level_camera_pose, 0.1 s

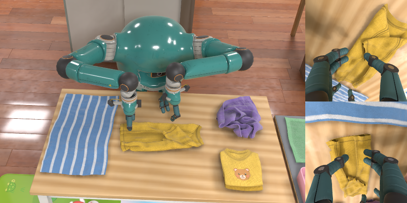R -70 1135 1093, 0 100 9, -1 -9 100, 36, tips 0 -27 145, 12 26 147, -12 26 147. L 90 1128 1140, -5 100 6, 50 8 -86, 37, tips 0 28 145, 12 -27 146, -12 -26 146. Base. Camera 1993, 1 68 73, 100 -2 0
R483784523500600509499491600036t500500500i500500500m500500500 L523782535495600506550508414037t500500500i500500500m500500500 B500500500

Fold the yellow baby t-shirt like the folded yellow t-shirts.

Ri500501499 L523782535495600507550508414037t500501500 B505487551
